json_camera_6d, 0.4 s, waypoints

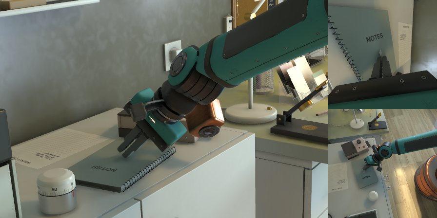R -73 78 1067, -59 61 52, -66 -74 12, 4. Camera 404, -5 -96 -28
{"arm": {"position": [-0.073, 0.078, 1.067], "rotation": [-0.460, 0.274, -0.845, -0.661, -0.740, 0.120], "gripper": 0.004}}

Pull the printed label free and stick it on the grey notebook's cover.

{"arm": {"position": [-0.067, 0.076, 1.064], "rotation": [-0.468, 0.275, -0.840, -0.658, -0.743, 0.123], "gripper": 0.007}}
